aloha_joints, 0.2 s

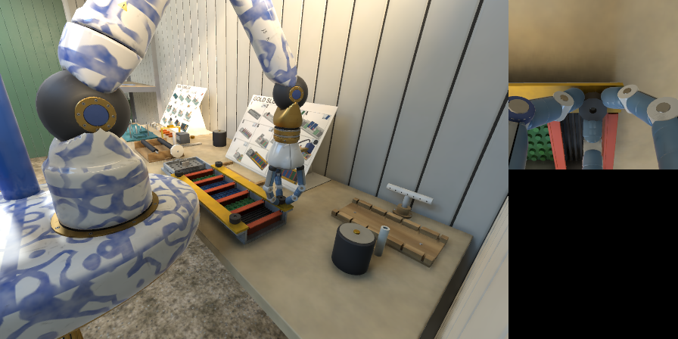R joints -5 26 -19 126 16 29 93, 416 -77 63, 1 -1 -100, -50 -87 1, 20, tips 0 -18 146, 15 8 146, -16 9 146. Torso joints 579. Base. Camera 28 -426 348, 60 71 -38, 77 -63 4
[-0.086, 0.452, -0.336, 2.206, 0.277, 0.514, 1.631, 0.14, 0.000, -0.018, 0.146, 0.015, 0.008, 0.146, -0.016, 0.009, 0.146, 0.579, 0.000, 0.000, 0.000]

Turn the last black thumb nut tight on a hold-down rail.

[-0.102, 0.454, -0.356, 2.204, 0.291, 0.520, 1.686, 0.03, 0.000, -0.005, 0.140, -0.001, 0.001, 0.137, 0.000, -0.001, 0.136, 0.579, 0.000, 0.000, 0.000]
